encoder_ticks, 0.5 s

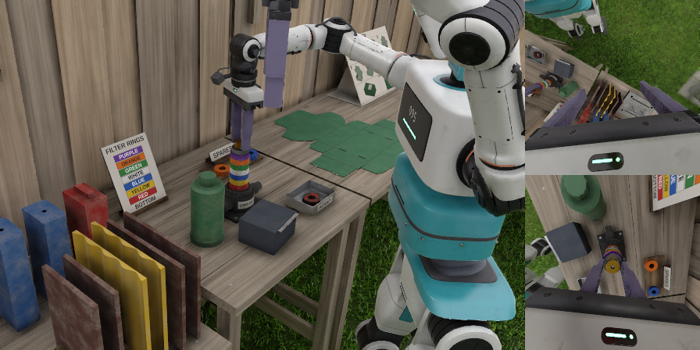R joints 104 51 -102 91 -81 89 7, 500 -294 212, 0 0 -100, 54 -84 0, 41. L joints 154 17 -138 50 -33 116 -160, 448 240 573, 0 0 -100, 0 100 0, 128. Torso joints 399. Base. Camera 477 962 822, -3 -87 -49, -100 0 6
3233,2626,893,3086,1125,3064,2128,41,3799,2241,475,2619,1675,3362,223,128,399,0,0,2048

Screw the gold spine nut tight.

3218,2627,916,3085,1116,3075,1365,41,3799,2240,475,2617,1675,3363,223,128,399,0,0,2048
